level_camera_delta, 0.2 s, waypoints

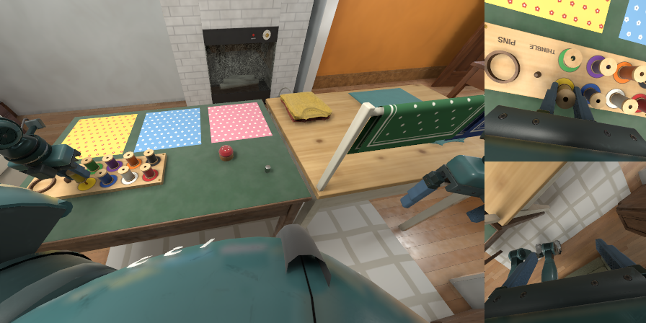R 403 324 165, 0 100 0, 97 0 -26, 110. L -479 403 311, -4 97 25, 98 0 17, 28. Base. Head 15 48. Camera 1241, 0 74 67, 100 0 0

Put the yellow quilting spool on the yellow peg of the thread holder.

L500505500500500500494
